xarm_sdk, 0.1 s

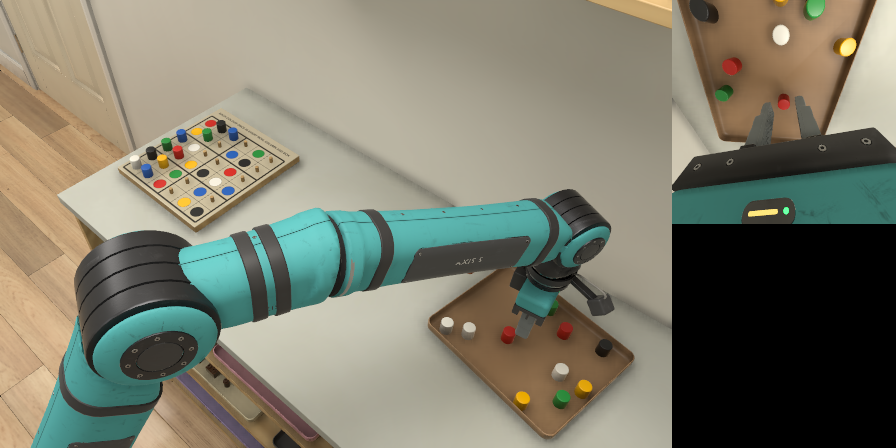R 885 -51 79, 0 1 -100, -87 -49 0, 31. Camera 364 -394 886, 31 61 -73, 89 -45 0
arm.set_servo_cartesian([885.1, -51.2, 78.9, 180.0, 0.3, -60.9])
arm.set_gripper_position(236)

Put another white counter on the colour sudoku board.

arm.set_servo_cartesian([905.1, -111.5, 65.3, 180.2, 0.0, -60.4])
